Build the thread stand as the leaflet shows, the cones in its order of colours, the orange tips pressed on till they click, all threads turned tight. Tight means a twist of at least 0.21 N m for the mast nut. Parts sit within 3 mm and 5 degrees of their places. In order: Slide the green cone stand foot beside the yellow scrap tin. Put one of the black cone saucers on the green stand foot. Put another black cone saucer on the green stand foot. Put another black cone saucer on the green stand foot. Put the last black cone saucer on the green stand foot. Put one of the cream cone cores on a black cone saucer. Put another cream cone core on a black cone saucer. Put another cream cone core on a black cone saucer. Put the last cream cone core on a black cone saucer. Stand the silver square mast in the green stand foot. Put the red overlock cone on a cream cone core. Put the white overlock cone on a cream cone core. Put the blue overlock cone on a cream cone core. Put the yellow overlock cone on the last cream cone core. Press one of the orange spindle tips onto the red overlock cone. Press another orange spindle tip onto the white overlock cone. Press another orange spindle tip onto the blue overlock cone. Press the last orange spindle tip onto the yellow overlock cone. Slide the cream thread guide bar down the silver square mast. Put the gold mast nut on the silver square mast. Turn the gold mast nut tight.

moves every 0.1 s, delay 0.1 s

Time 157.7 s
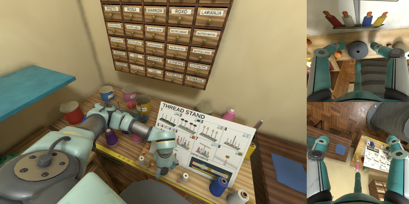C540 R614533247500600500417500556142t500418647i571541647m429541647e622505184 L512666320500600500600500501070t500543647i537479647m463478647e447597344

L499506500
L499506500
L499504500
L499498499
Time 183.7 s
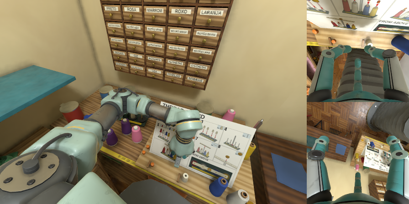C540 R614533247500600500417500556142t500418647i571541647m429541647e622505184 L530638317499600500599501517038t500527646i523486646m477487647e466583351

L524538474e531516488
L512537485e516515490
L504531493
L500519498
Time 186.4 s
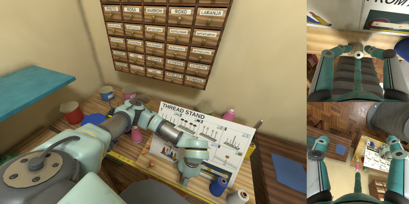C540 R614533247500600500417500556142t500418647i571541647m429541647e622505184 L537662309500600500598500519038t500527646i523486646m477487647e477593345

hold
hold
hold
L499498499500499500500
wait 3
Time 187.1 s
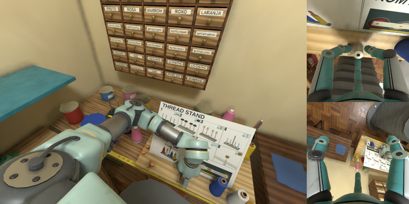C540 R614533247500600500417500556142t500418647i571541647m429541647e622505184 L537662309500600500598500519038t500527646i523486646m477487647e478594344

Lt500497500i497502500m503502500
Lt500496500i496503500m504502500
Lt500496500m504502500
Lt500496500i496503500m504503500
Lt500496500i496502500m504503500
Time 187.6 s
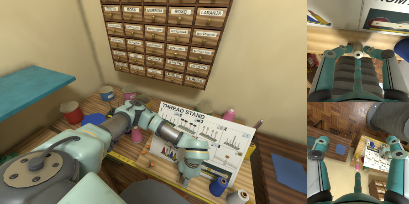C540 R614533247500600500417500556142t500418647i571541647m429541647e622505184 L538662309500600500598500519030t500523646i520488646m480488647e478594344

Lt500496500i496502500m504503500
Lt500496500i496502500m504502500
Lt500501500i496503500m501500500
Lt500498499i497502498m503502498
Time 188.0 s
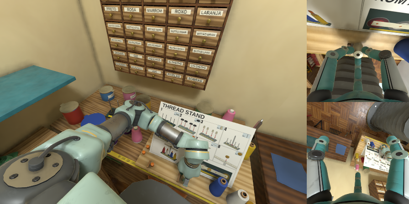C540 R614533247500600500417500556142t500418647i571541647m429541647e622505184 L538662309500600500598500519022t500519647i516491647m483491647e478594344

Lt500495497i493504496m508504496
Lt500493497m509505496
hold
Lm507504497
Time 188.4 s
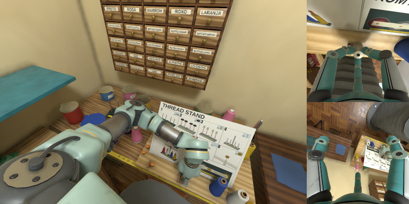C540 R614533247500600500417500556142t500418647i571541647m429541647e622505184 L538662309500600500598500519021t500519646i515491646m484491646e478594344

hold
Li493504497m508505496
hold
Lt500494498
Li492504496
hold
L499492500m509505496
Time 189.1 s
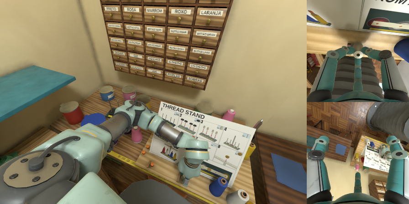C540 R614533247500600500417500556142t500418647i571541647m429541647e622505184 L538662309500600500598500519021t500519646i515491646m484491646e478594344

L498480500t500493497m509506495
L498464500
L498450501i491505496
L497440503
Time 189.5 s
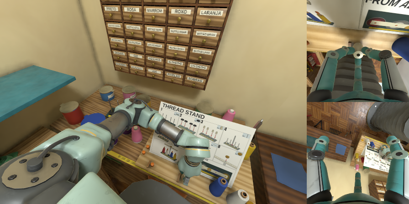C540 R614533247500600500417500556142t500418647i571541647m429541647e622505184 L537657309500600500598500519020t500519646i515491646m484492646e478591346

L493435508t500492497m510506495
L488435517
L482439526
L476447536500499500500i491505495
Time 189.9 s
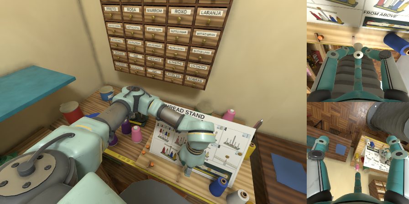C540 R614533247500600500417500556142t500418647i571541647m429541647e622505184 L536637311500600500598500519020t500519646i515491646m484492646e477578350

L471456544500498500500
L467464550500496500500
L465470554
L464475556500497500500
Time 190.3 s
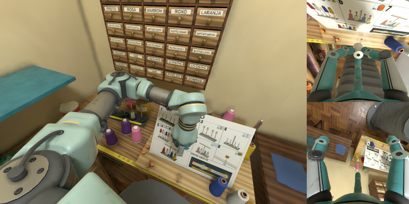C540 R614533247500600500417500556142t500418647i571541647m429541647e622505184 L528622325500600500598500521020t500519646i515492646m484492646e464565355

L464477557500497500500
L464477557500497500500
L464477557500497500500
L464477557500497500500
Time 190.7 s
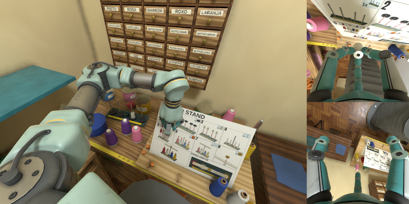C540 R614533247500600500417500556142t500418647i571541647m429541647e622505184 L517614343501600500597500525020t500519646i515492646m484492646e447558355

L464477557500497500500
L464478557500497501500
L464478556501497501500
L464477556501497500500
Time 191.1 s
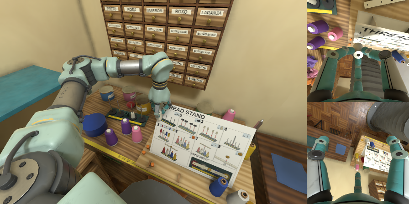C540 R614533247500600500417500556142t500418647i571541647m429541647e622505184 L506607362501600499596500528020t500519646i515492646m484492646e435552352

L464477556501497500500
L464478557500496500500
L464481557500496500500
L464491556501496500500
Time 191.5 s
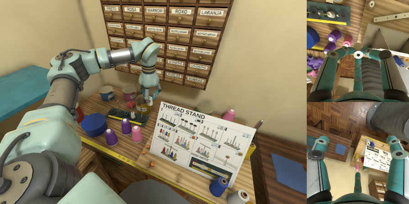C540 R614533247500600500417500556142t500418647i571541647m429541647e622505184 L494600381500600499595500531020t500519646i515492646m484492646e430547351

L466506554
L471526545501498501500
L479544532
L487555518
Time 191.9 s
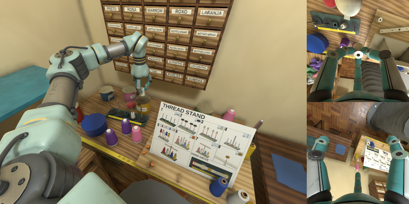C540 R614533247500600500417500556142t500418647i571541647m429541647e622505184 L483601399501600499594500535020t500519646i515492646m484492646e431546351

L494557508501500500500
L498550502
L499539499
L499526498
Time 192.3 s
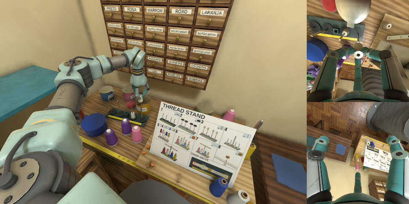C540 R614533247500600500417500556142t500418647i571541647m429541647e622505184 L480619404500600499594500535020t500519646i515492646m484492646e432555351

hold
L500505499
hold
hold
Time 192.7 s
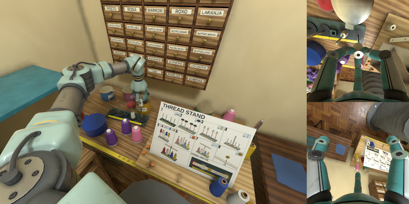C540 R614533247500600500417500556142t500418647i571541647m429541647e622505184 L480626404500600500594500535020t500519646i515492646m484492646e433559351

hold
L500498498
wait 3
Lt500491496i492505496m510507495
hold
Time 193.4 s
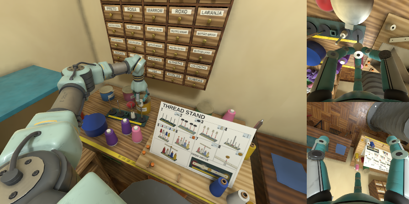C540 R614533247500600500417500556142t500418647i571541647m429541647e622505184 L480626404500600500594500535020t500519646i515492646m484492646e433559351

L500498498
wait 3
L500499498
L499500498500500499500
L499502497500500498500
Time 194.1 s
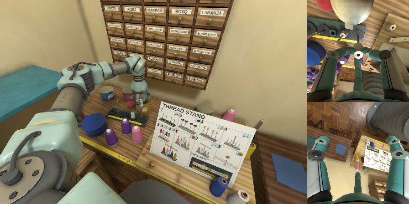C540 R614533247500600500417500556142t500418647i571541647m429541647e622505184 L480626403500600500594500535020t500519646i515492646m484492646e432559351

L499504498
L499506498
L500506498
L500506498
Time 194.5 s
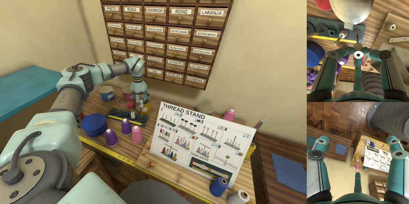C540 R614533247500600500417500556142t500418647i571541647m429541647e622505184 L480627403502600500594498535020t500519646i515492646m484492646e432560351

hold
hold
hold
hold
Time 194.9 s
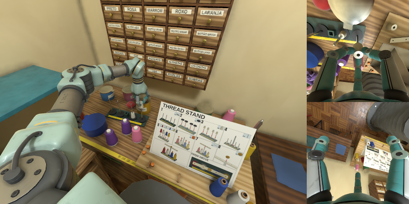C540 R614533247500600500417500556142t500418647i571541647m429541647e622505184 L480629403502600500594498535020t500519646i515492646m484492646e432561351

L500508499
L500520499
L500533499
L499541499
L499545499
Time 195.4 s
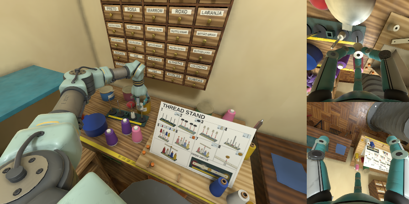C540 R614533247500600500417500556142t500418647i571541647m429541647e622505184 L480635403502600500594498535020t500519646i515491646m484492646e433563351

L500546498
L500542498
L499537498
L500528498
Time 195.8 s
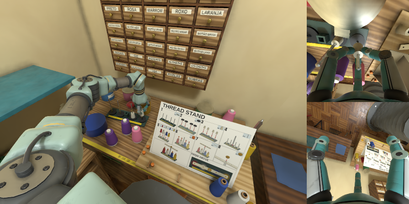C540 R614533247500600500417500556142t500418647i571541647m429541647e622505184 L480650403502600499594499535020t500519646i515491646m484492646e435571351

L500521499
hold
hold
hold
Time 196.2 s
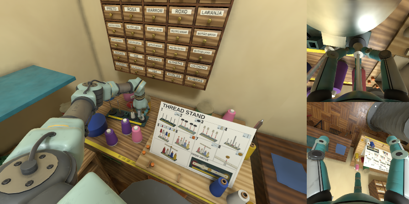C540 R614533247500600500417500556142t500418647i571541647m429541647e622505184 L480658403502600499594498535020t500519646i515491646m484492646e438576350

L499499498
hold
hold
L500498499t500495498i496503498m505503497
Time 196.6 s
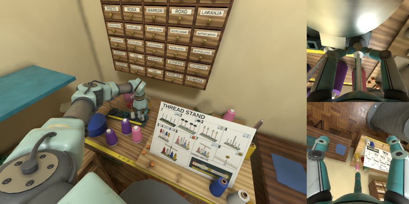C540 R614533247500600500417500556142t500418647i571541647m429541647e622505184 L480658403502600500594498535020t500519646i515491646m484492646e438576350

Lt500499500i499500500m501500500
L500497499t500502500i501499500m499499500
L500494499t500503500i502499500m498499500
L500484499t500504500i503498500m497499500
L499472499t500506500i506497500m494497500
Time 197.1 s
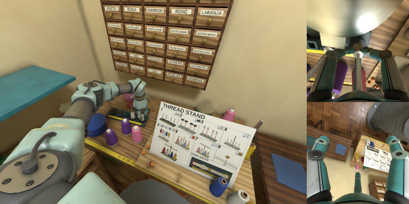C540 R614533247500600500417500556142t500418647i571541647m429541647e622505184 L480658403502600500594498535024t500521646i517490646m483490647e438576350

L499457498i506497500
L498446498m496497500
L496438493e484472500
L490437488
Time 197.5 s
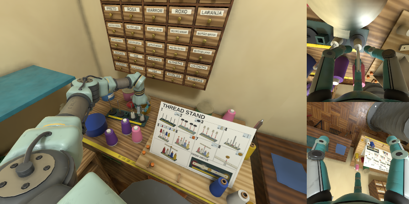C540 R614533247500600500417500556142t500418647i571541647m429541647e622505184 L480647403502600500594498535036t500526646i522487646m477488647e434570351

L481443477
L471453467
L463469457
L457483451
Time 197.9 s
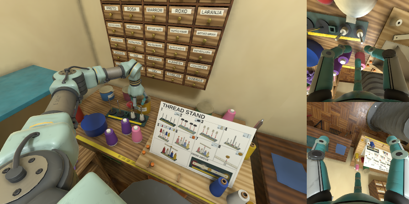C540 R614532247500600500417500556142t500418647i571541647m429541647e622505184 L475628398502600500594498535037t500527646i523487646m477487647e423561348

L453493450
L450498452
L448500455
L445501458
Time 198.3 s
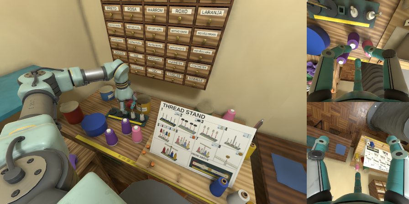C540 R614532247500600500417500556142t500418647i571541647m429541647e622505184 L461624382502600501594498535037t500527646i523487646m477487647e405558338

L442501463
L439501467
L437501471
L437501473
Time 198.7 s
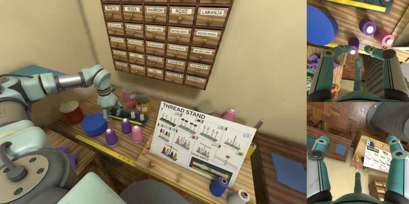C540 R614532247500600500417500556142t500418647i571541647m429541647e622505184 L442625370502600500594498535037t500527646i523487646m477487647e389556323

L442501477
L449500479
L460497483
L470495486
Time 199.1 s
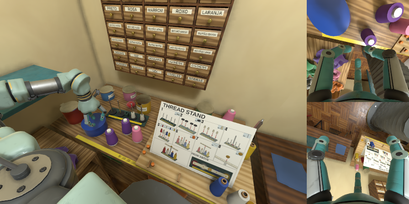C540 R615532247500600500417500556142t500418647i571541647m429541647e623505185 L423626363502600500594498535037t500527646i523487646m477487647e379553309

L482495490
hold
hold
hold
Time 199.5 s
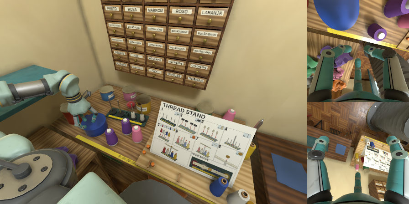C540 R615532247500600500417500556142t500418647i571541647m429541647e623505185 L415625359502600500594498535037t500527646i523487646m477487647e376551302

hold
B501500497
B502501486
B504501472
B506501457
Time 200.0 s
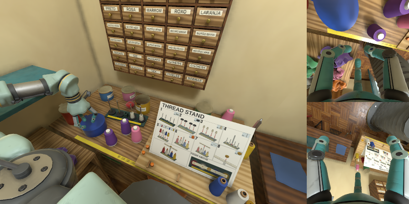C540 R615532247500600500417500556142t500418647i571541647m429541647e623505185 L415625359502600500594498535037t500527646i523487646m477487647e376551302

B509502446
B510503436
B511502430
B511502427
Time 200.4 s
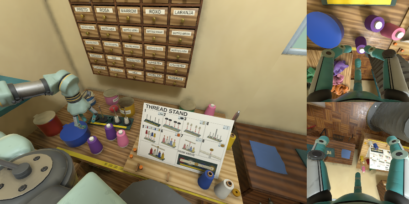C540 R615532247500600500417500556142t500418647i571541647m429541647e623505185 L415625359502600500594498535037t500527646i523487646m477487647e376551303

B511502427
B511502431
B510502438
B508502448
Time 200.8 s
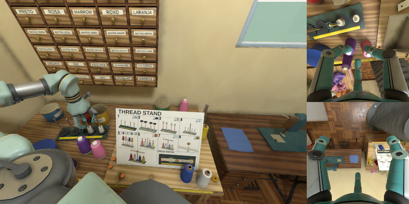C540 R615532247500600500417500556142t500418647i571541647m429541647e623505184 L415625359502600500594498535037t500527646i523487646m477487647e375551302

B506502460
B504501475
B502500489
hold
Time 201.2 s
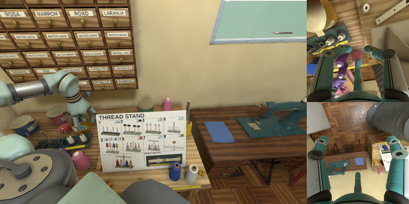C540 R614532247500600500417500556142t500418647i571541647m429541647e622505184 L415625359502600499594499535037t500527646i523487646m477487647e375551302

hold
hold
hold
hold
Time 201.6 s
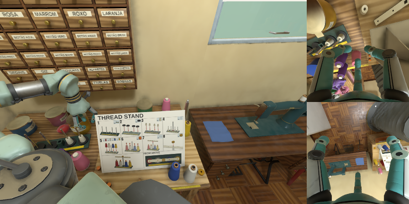C540 R615532247500600500417500556142t500418647i571541647m429541647e623505185 L415625359502600500594498535037t500527646i523487646m477487647e375551302

L500490499501497500500
R500499498 L501482499502493500500
L503476502503488499500
L506476506504483499500
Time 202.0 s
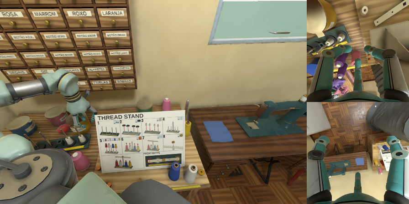C540 R615532247500600499417500556142t500418647i571541647m429541647e623505184 L415623359502600501593498538037t500527646i523487646m477487647e375551301

L509481510505479499500
L512489513505477499500
L515496518505476499500
L517501521505476499500
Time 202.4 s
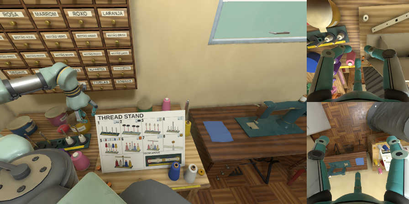C540 R615532247500600500417500556142t500418647i571541647m429541647e623505185 L418617363502600506583495556037t500527646i523487646m477487647e375551302

L519505523506477499500
L518507523506477499500
L517510521506476499500
L514513518506476499500
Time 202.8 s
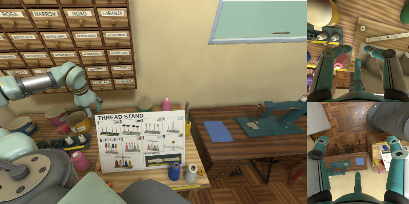C540 R615532247500600500417500556142t500418647i571541647m429541647e623505184 L423618370501599512565490576037t500527646i523487646m477487647e379552308

L511517513506478499500
L508520509505480499500
L506519504504485499500
L503516501503489500500
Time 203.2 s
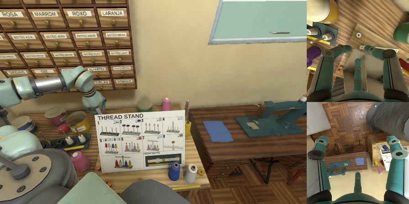C540 R614532247500600500417500556142t500418647i571541647m429541647e623505184 L427623376498598518543485589037t500527646i523487646m477487647e382554313

L501510499502493500500
hold
hold
hold
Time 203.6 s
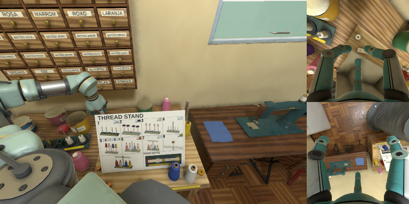C540 R614532247500600500417500556142t500418647i571541647m429541647e623505184 L428628376496598520534482592037t500527646i523487646m477487647e382554315

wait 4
L500495500
L500495501
L500510504
L499529506
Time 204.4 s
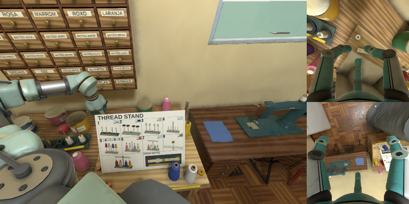C540 R614532247500600500417500556142t500418647i571541647m429541647e623505184 L428627377496598520534482592037t500527646i523487646m477487647e382554315

L499546507
L498553508
L498551507
L498545506
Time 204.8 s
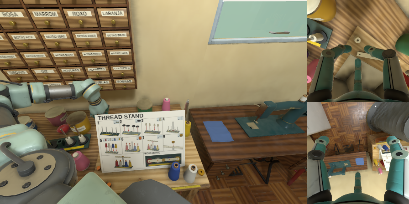C540 R615532247500600500417500556142t500418647i571541647m429541647e623505185 L428640379496598520534482592037t500527646i523487646m477487647e385556319

L499535505
L499526503
L500515502
hold
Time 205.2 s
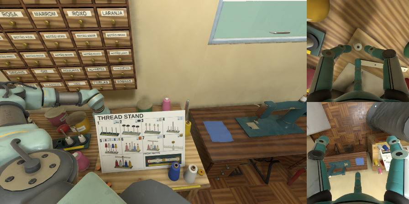C540 R614532247500600500417500556142t500418647i571541647m429541647e623505184 L427653382496598520534482592037t500527646i523487646m477487647e389560323

L500501499
hold
hold
hold
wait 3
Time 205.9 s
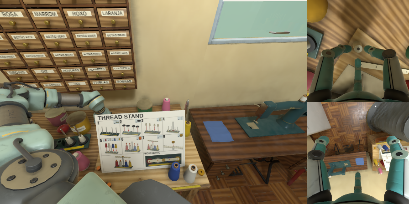C540 R614532247500600500417500556142t500418647i571541647m429541647e623505184 L427655382496598520534482592037t500527646i523487646m477487647e390561324

L501498499
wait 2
L500503500
L500508501500501500500
L499513502
L499515502
L499514502
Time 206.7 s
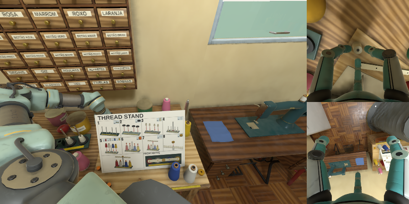C540 R614532247500600500417500556142t500418647i571541647m429541647e623505184 L427657383496598520534482592037t500527646i523487646m477487647e391562325

L500511502
L500507501
hold
hold
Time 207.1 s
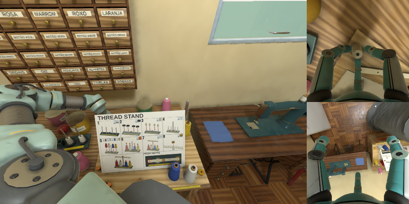C540 R614532247500600500417500556142t500418647i571541647m429541647e623505184 L427662384497598520535482592037t500527646i523487646m477487647e393563327

hold
hold
Lt500496500i496502500m505502500
hold
Lt500496500m504503500
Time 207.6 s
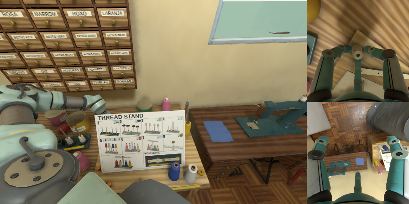C540 R614532247500600500417500556142t500418647i571541647m429541647e622505184 L427662384496598520535482592034t500525646i522488646m478487647e393563327

Lt500496500i496502500m504503500
Lt500496500i496502500m504503500
Lt500496500m505503500
Lt500496500i496502500m505503500
